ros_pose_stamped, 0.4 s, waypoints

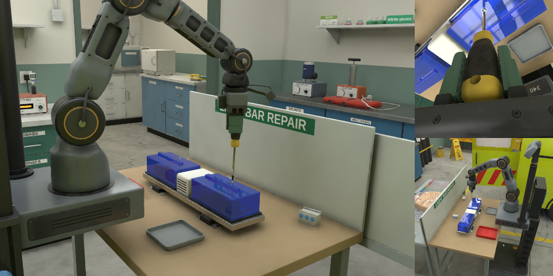R 483 -73 273, 1 0 -100, -48 -88 -1, 33. Base. Camera -241 -951 513, 57 79 -23, 81 -58 2
pose: {position: {x: 0.4831, y: -0.0731, z: 0.2730}, orientation: {x: -0.968, y: 0.250, z: -0.003, w: 0.003}}
gripper: {position: 0.0327}
base: {forward: 0.0000, left: 0.0000, turn_left: 0.000}

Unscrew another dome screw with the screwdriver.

pose: {position: {x: 0.4832, y: -0.0730, z: 0.2733}, orientation: {x: -0.760, y: 0.650, z: 0.000, w: 0.000}}
gripper: {position: 0.0164}
base: {forward: 0.0002, left: 0.0000, turn_left: 0.000}
